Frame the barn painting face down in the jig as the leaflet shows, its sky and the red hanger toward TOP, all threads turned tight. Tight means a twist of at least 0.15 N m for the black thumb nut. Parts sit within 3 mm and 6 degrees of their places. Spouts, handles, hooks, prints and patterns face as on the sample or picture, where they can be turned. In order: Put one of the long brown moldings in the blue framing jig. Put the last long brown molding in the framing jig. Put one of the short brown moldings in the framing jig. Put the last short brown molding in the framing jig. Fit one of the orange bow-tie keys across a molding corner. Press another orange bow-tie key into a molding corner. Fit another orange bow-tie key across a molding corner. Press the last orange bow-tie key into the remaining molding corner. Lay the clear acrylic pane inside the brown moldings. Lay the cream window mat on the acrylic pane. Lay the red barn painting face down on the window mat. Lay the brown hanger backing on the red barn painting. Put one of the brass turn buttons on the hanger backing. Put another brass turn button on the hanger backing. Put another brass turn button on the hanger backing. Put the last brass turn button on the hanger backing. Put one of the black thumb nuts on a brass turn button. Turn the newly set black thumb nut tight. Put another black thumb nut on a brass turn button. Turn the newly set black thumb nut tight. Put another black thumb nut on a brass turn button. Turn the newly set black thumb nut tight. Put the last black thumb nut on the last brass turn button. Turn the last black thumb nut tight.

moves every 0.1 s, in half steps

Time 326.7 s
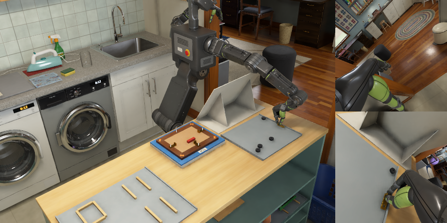C531 R644758643504600503445500584000t514535625i517551625m506543568r490540560l479540555e610676665 L593684914500600500416500446096t515512623i521394624m504394625r487393622l472396602e514684905

R496432500
R496414502i501491497m500500497r500501497l500501498
R494420502
R496440502m500501497l500501498
R498468502r499501499l500501499
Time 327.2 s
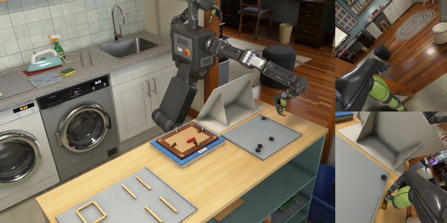C531 R644740643505600503445500583000t514536625i517552626m506544564r490541557l478541552e601668661 L593684914500600500416500446096t515512623i521394624m504394625r487393622l472396602e514684905

hold
hold
Rt503514495r500502499
hold
B500500496
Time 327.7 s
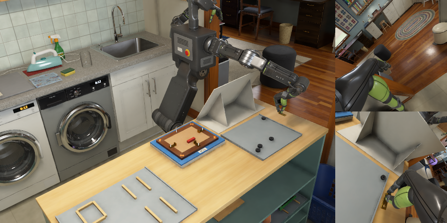C531 R644740643504600503445500583000t514536625i516552626m506544563r490543556l478541551e601668661 L593684914500600500416500446096t515512623i521394624m504394625r487393622l472396602e514684905

B499500488
B499500479
B499501471
B499501463
B498501456
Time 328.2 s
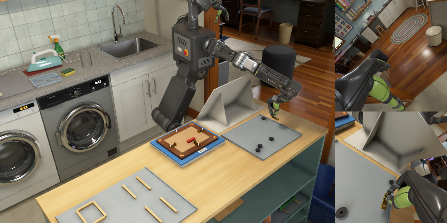C531 R632740634505600503452500588000t514536624i516552626m506544563r490543556l478541551e590668655 L604684908500600500412500453096t515512623i521394624m504394625r487393622l472396602e525684906

B498500449
B498501442
B498501435
B497501431
B497501427
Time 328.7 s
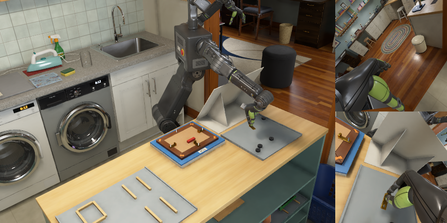C531 R592740613505600501475500597000t514536624i516552626m506544563r490543556l478541551e561668645 L634684886500600500403500477096t515512623i521394624m504394625r487393622l472396602e553684904

B497501423
B497501419
B497501417
B497502416
B497502416
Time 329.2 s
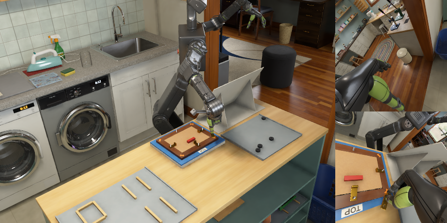C531 R539740603505600500506500600000t514536624i516552626m506544563r490543556l478541551e520668642 L661684850500600500400500507096t515512623i521394624m504394625r487393622l472396602e589684892

B497501417
B497501419
B497501420
B497501423
B497501428
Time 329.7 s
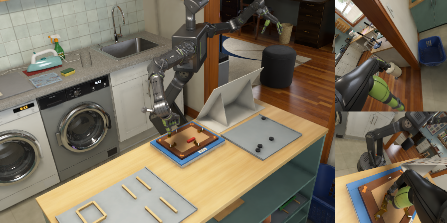C531 R491740607505600498533500595000t514536624i516552626m506544563r490543556l478541551e479668652 L675684812500600500406500534096t515512623i521394624m504394625r487393622l472396602e620684869

Rt504515495i502491497m500501500 B498501434
B498501439
B498501444
B498501451
B498501458
